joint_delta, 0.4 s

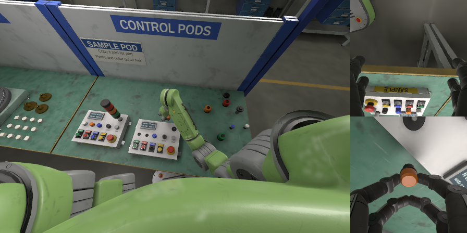R joints -25 -5 28 98 128 137 34, 466 -19 105, 21 10 -97, -48 88 -1, 19, tips 18 -17 145, 18 18 146, -18 5 141, -18 -5 141. L joints 91 -12 56 70 95 -165 -113, 151 576 124, 31 -9 -95, 28 96 0, 126, tips 18 74 147, 18 -74 147, -18 -74 147, -18 74 147. Torso joints 746. Base. Head -10 62. Camera 95 -9 773, 46 -8 -88, -18 -98 0

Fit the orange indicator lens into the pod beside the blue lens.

R356515523467527520361485t500529485i500459475m500474483r500526483 L500499501500501500500500 B500500500
